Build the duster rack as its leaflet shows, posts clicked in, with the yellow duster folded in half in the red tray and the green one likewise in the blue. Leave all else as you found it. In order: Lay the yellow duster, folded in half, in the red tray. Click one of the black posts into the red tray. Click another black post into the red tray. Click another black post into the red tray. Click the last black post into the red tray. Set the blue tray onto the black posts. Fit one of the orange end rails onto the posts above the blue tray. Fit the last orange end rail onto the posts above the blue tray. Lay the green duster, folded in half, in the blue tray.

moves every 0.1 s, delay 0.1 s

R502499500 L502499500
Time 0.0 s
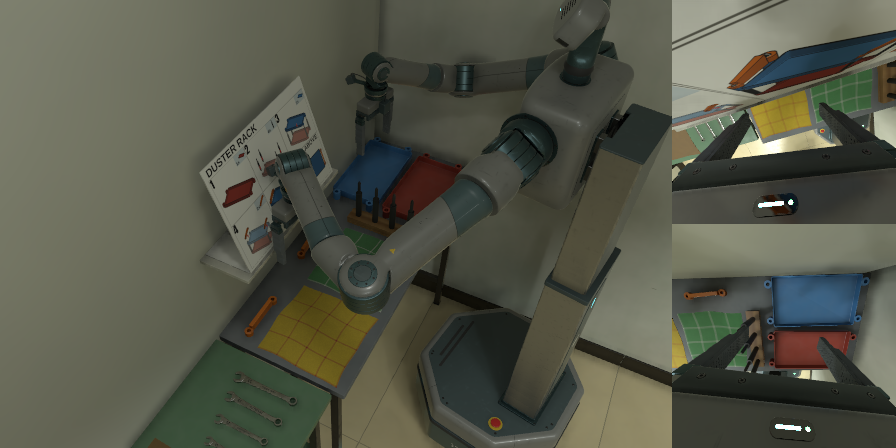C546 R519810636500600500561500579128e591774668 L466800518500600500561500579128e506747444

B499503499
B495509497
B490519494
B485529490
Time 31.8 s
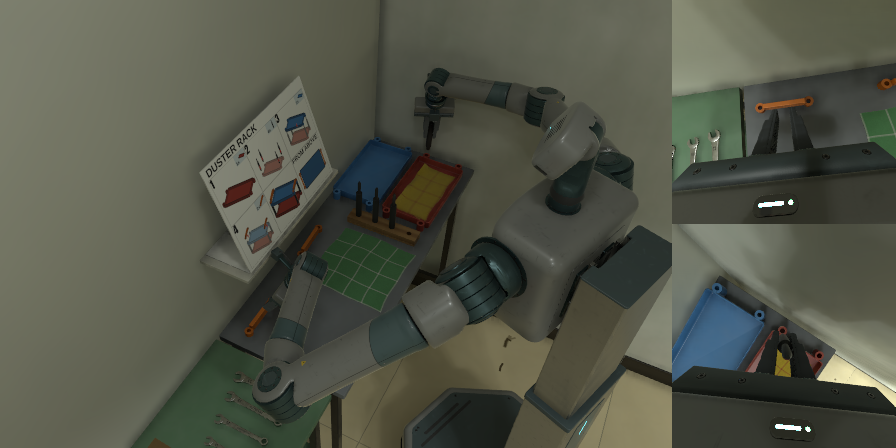C546 R571840685502597525600500492019e638764618 L443849508454585524547500588020e464789407

hold
hold
hold
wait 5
R499507499
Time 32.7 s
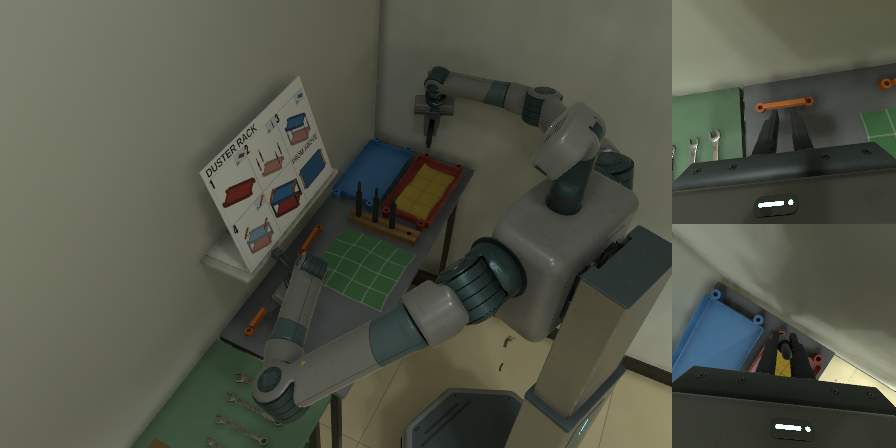C546 R571840686502597526600500492019e638764618 L443849508454585524547500588020e464789407

R498514500
R498520500
R499520500
R500519499
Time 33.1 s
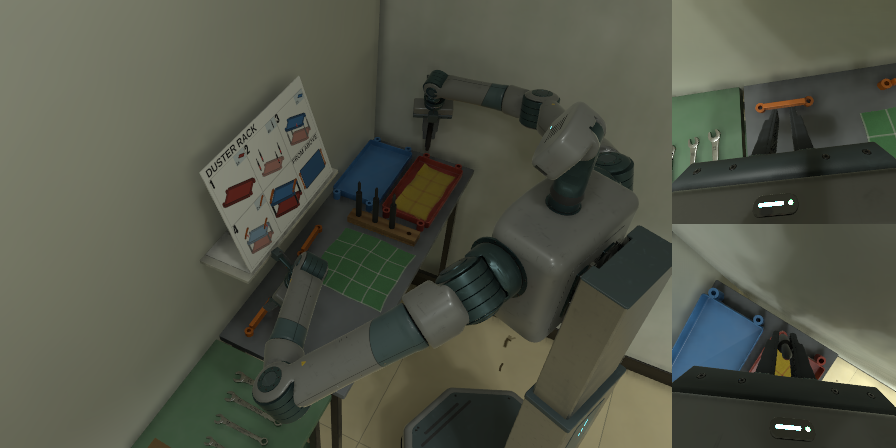C546 R570845686503597526600500492019e635766617 L443849508454585524547500588020e464789407

R501517499
R501516499
R501517499
R501518499
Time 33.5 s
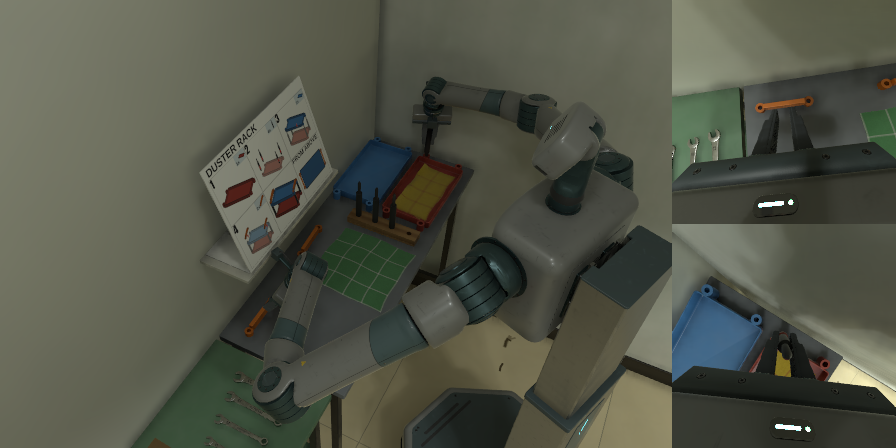C546 R570851686503597526600500492019e634769616 L443849508454585524547500588020e464789407

R500517499
R501515499
R501515499
R501516499
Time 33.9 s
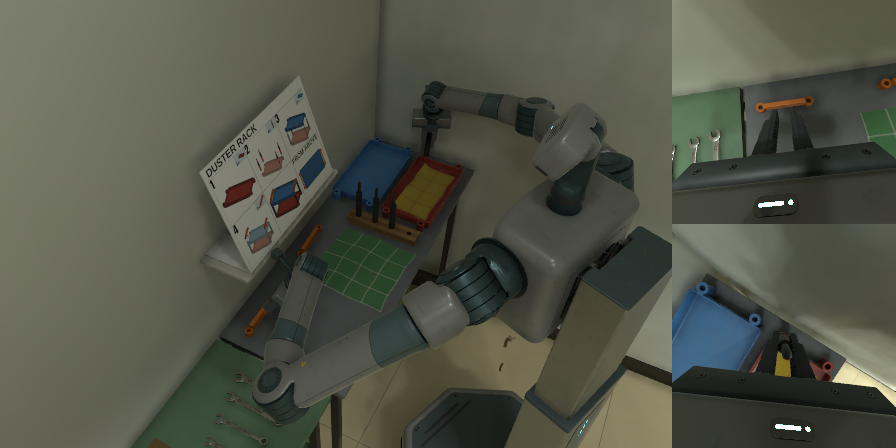C546 R570853686503596527600500492019e633771615 L443849507454585524547500588020e464789407

R501515499
R501510499
R501503499
R501498499
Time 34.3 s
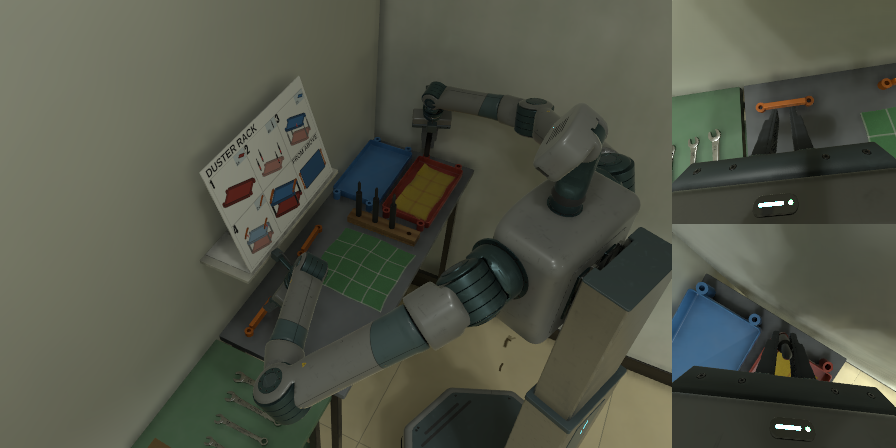C546 R570853686502596526600500492019e633771615 L443849507454585524547500588020e464789407

R501494499
R501493498
hold
R501493498
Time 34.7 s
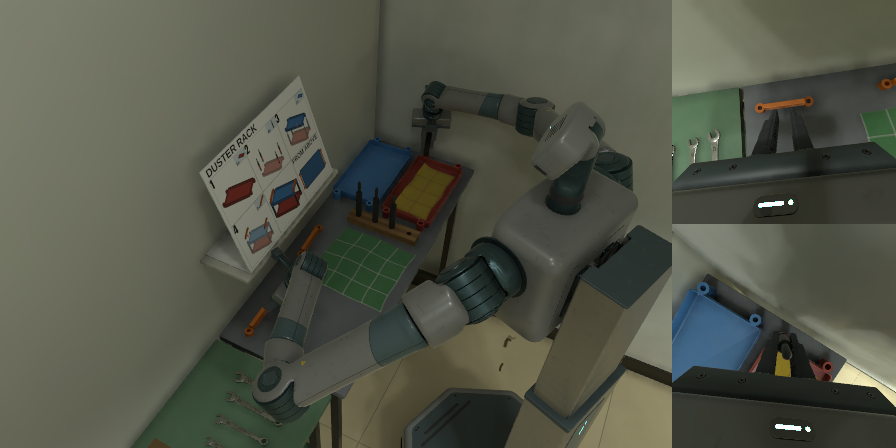C546 R570853686503596527600500492019e634771616 L443849508454586524547500589020e464789407

R501495498
hold
hold
R500501498
R500503498
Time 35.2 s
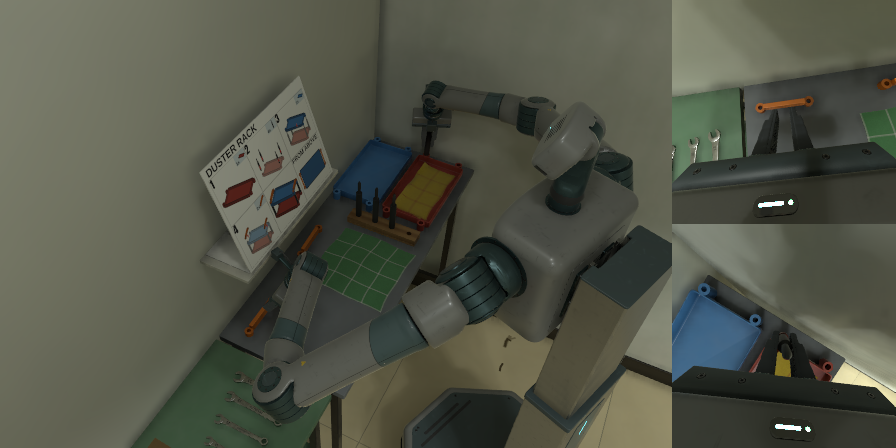C546 R570852686503596527600500492019e634771616 L443849508454585524547500588020e464789407

R501504498
Re493498500
hold
hold
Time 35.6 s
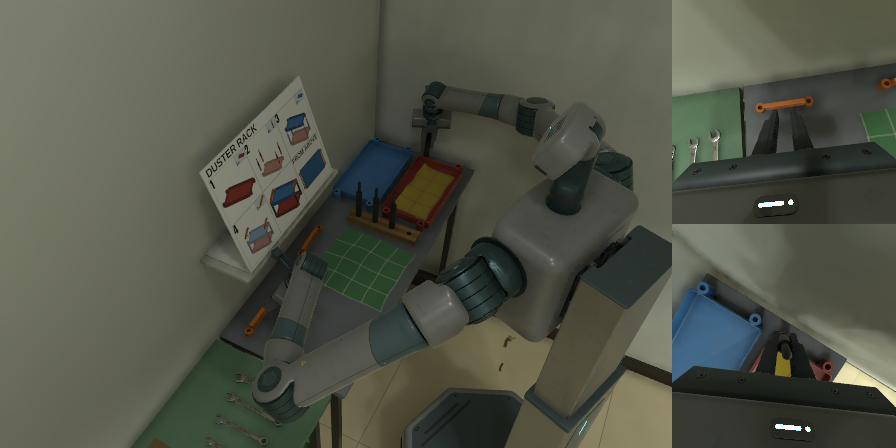C546 R570853686502596526600500492019e634770616 L443849508454585524547500588020e464789407

R501499499499500500500
hold
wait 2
R501499499500500500521
hold
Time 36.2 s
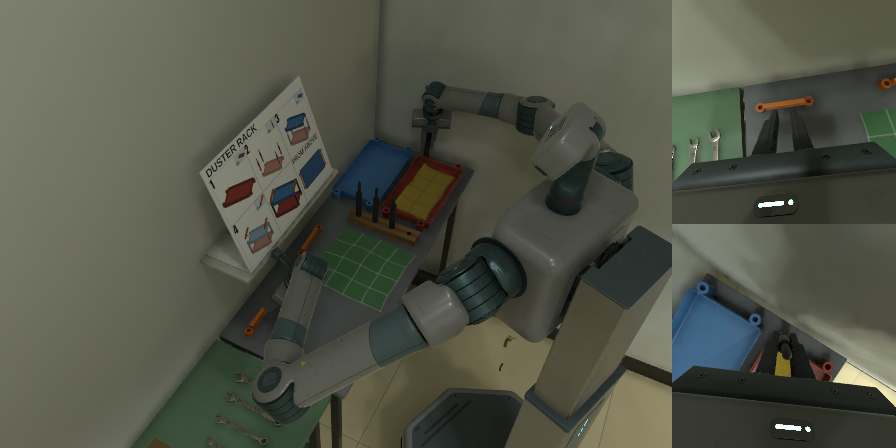C546 R570853686502596526600500492021e634770616 L443849507454585524547500588020e464789407

hold
hold
R501498497
R498495489500498500500
R496490480500496500500
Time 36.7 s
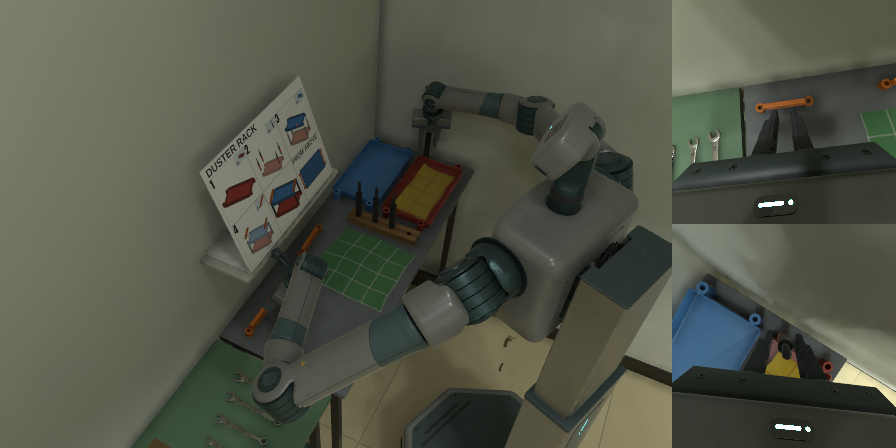C546 R570853685502596526600500492040e634770616 L443849508454585524547500588020e464789407

R492483466500493500500
R489477455499492500500
R486473446499490500500
R485471441499489500500
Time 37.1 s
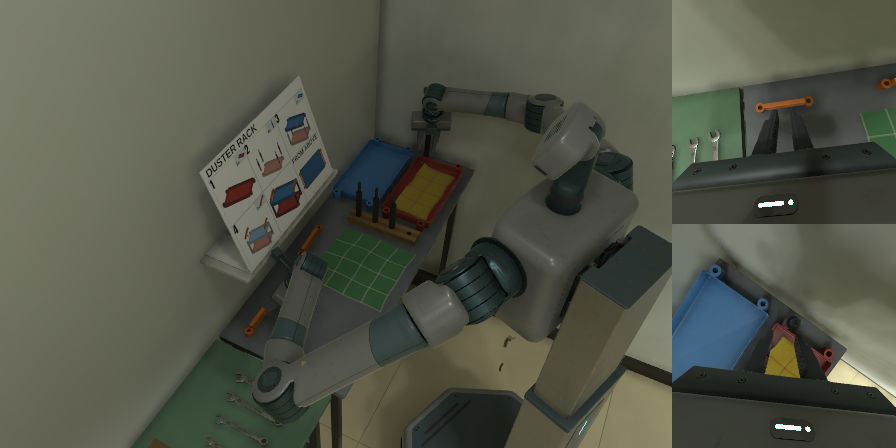C546 R566847674500596526600500500040e642768617 L443849508454585524547500588020e464789407

R484470439500488500500
R484470438500488500500e510488503
R483470438499488500500e505490502
R484470438499488500500e502490502
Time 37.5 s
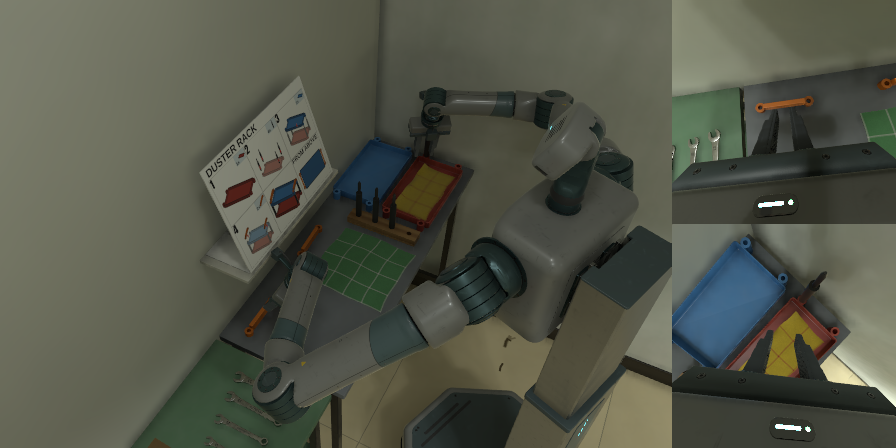C546 R561838654496596527599500513040e647765618 L443849507454585524547500588020e464789407

R484470438499488500500e497491502
R484469437499488500500
R483470437499488500500
R483470437499487500500
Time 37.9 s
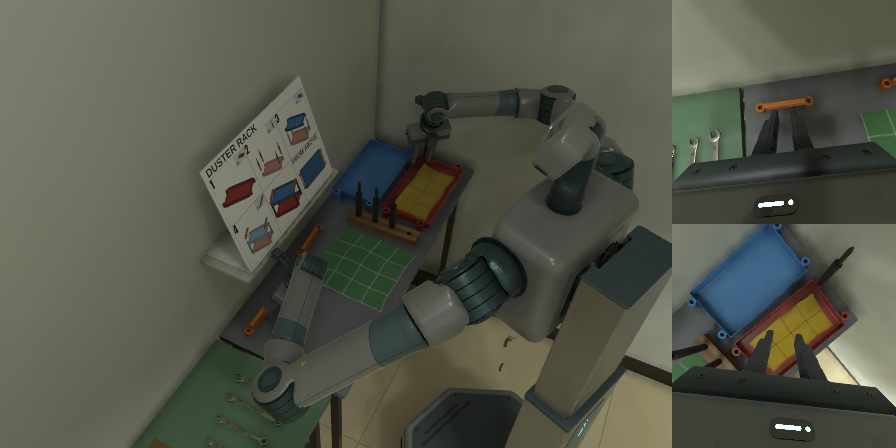C546 R556829635493596526597500526040e646762618 L443849507454586524547500588020e464789407

R480473437499487500500
R477477438499487499500
R471484439499487499500e461498498
R465491442499487500500e456500496
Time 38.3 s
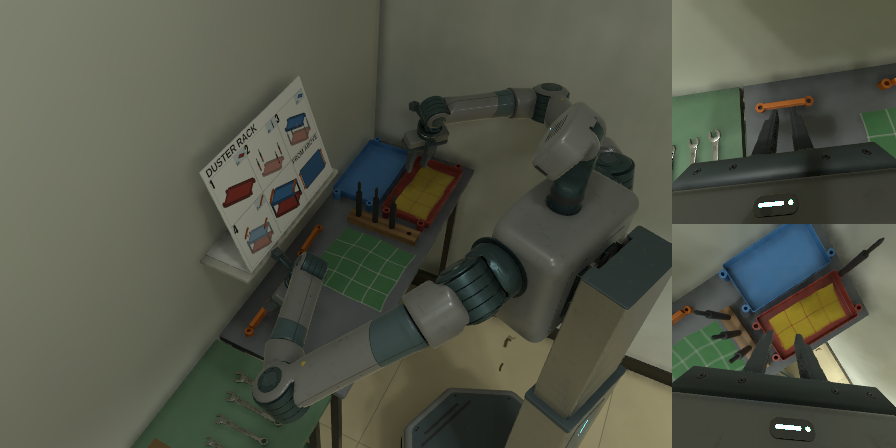C546 R549821616490596524592500540040e639761618 L443849507454585524547500588020e464789407

R462499447500487500500e454502494
R462505454500489500500
R468507464500491500500
R475506474499493500500
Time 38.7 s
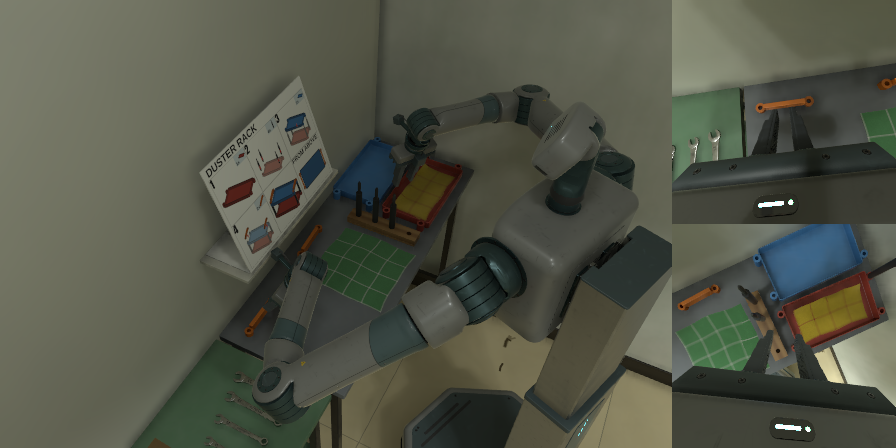C546 R537822600487597523586499551040e624762616 L443849507454586524547500588020e464789407

R486504485
R493502493
hold
hold
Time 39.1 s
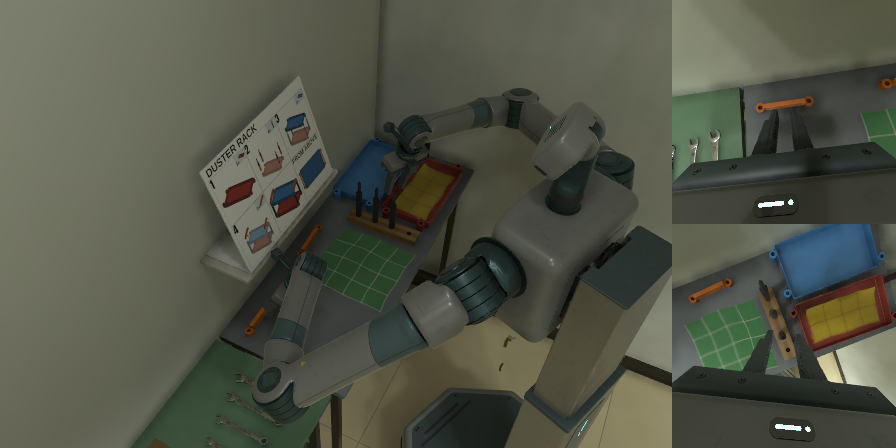C546 R533823597486597521584500554040e620763615 L443849507454585524547500588020e464789407

hold
R502511500
R502525500
R503544500
R502556500e504530493
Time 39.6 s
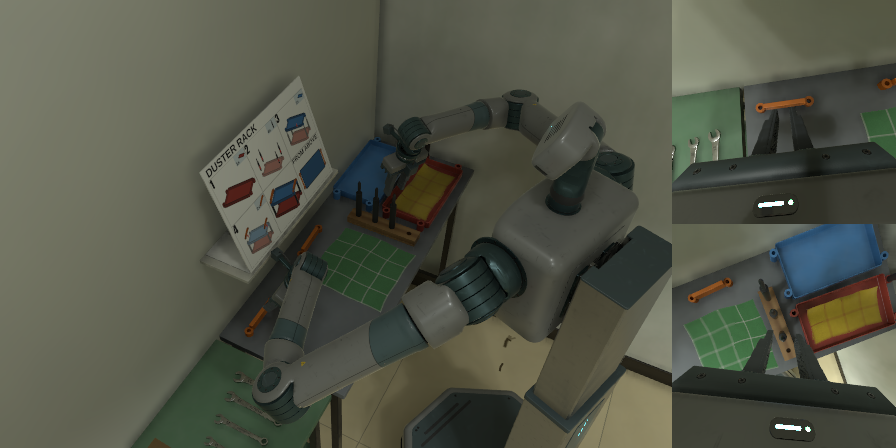C546 R533827597486597521584500554040e621767614 L443849507454586524547500588020e464789407

R502561499e503530492
R502558499
R501547499
R501536499
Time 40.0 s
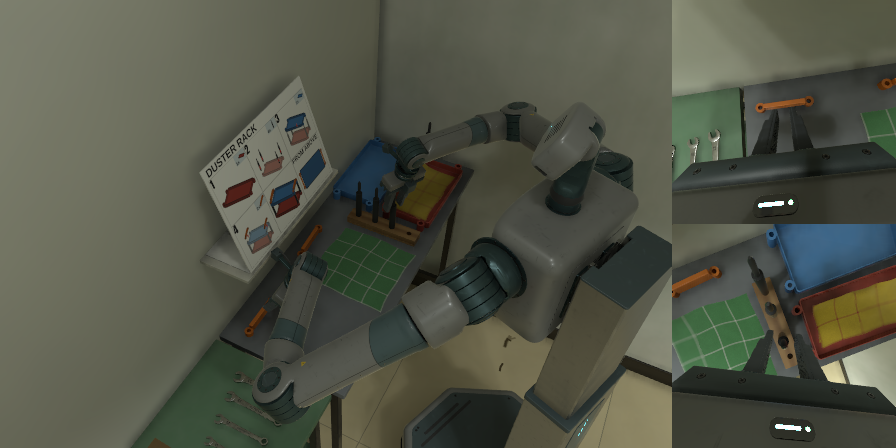C546 R533846597487597521584500554040e622776612 L443849507454586524547500588020e464789407

R501522500
R502511500
hold
hold
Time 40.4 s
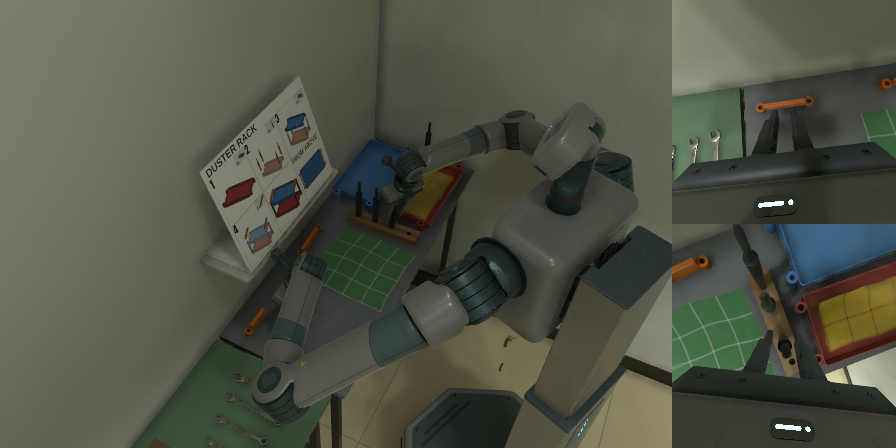C546 R533854596486597521584500554040e622779611 L443849507454585524547500588020e464789407

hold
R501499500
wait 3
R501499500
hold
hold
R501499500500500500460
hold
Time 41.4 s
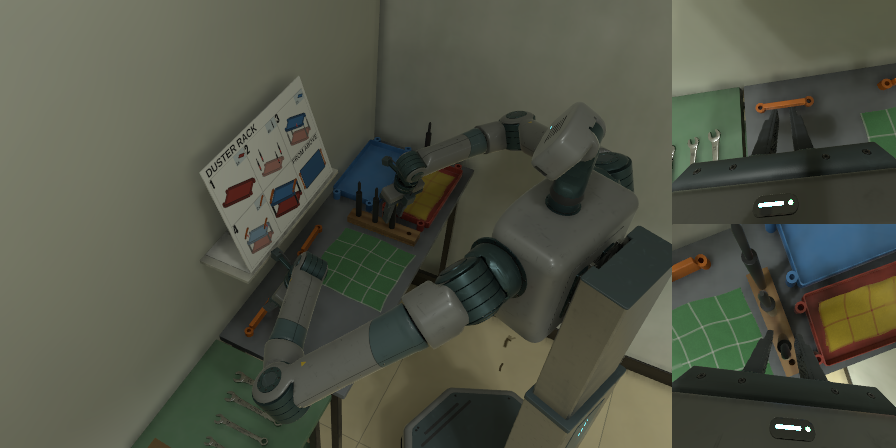C546 R533854597486597521584500554025e622779611 L443849507454586524547500588020e464789407

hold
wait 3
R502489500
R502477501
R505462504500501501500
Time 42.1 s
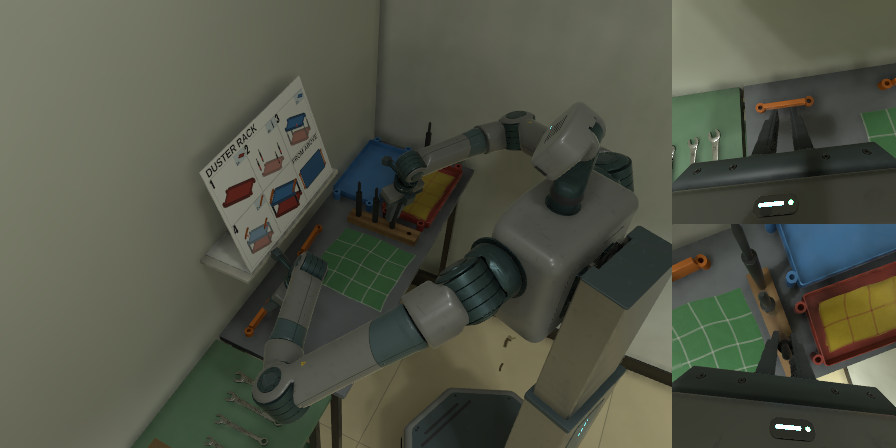C546 R533853597486597521584500554019e622778611 L443849507454586524547500588020e464789407

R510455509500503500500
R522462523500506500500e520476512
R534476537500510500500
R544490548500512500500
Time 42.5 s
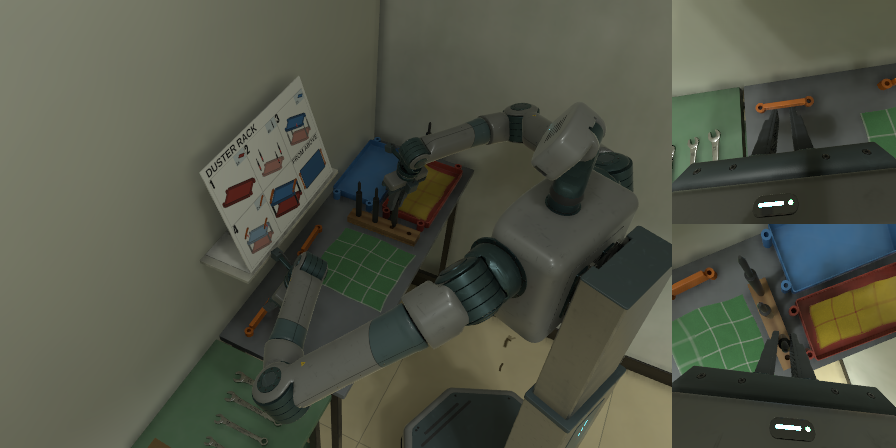C546 R537840601487597522586500551019e628771615 L443849507454586524547500588020e464789407

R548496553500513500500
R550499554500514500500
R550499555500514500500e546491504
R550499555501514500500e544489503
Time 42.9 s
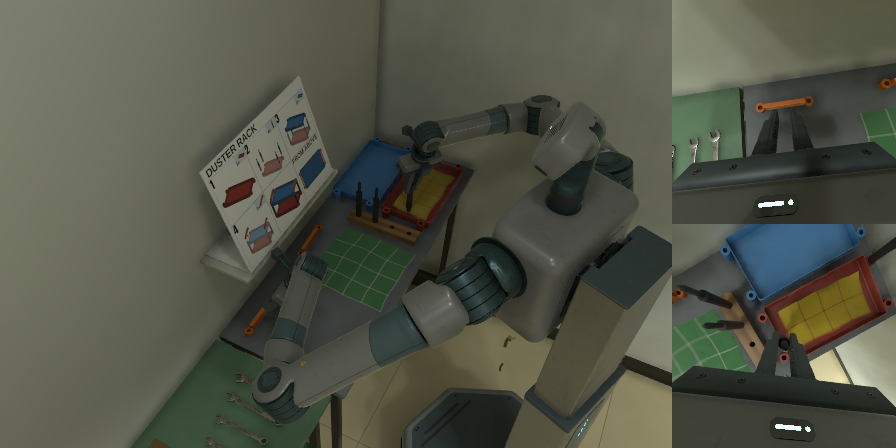C546 R551839617490597523592500538018e644769617 L443849508454585524547500588020e464789407

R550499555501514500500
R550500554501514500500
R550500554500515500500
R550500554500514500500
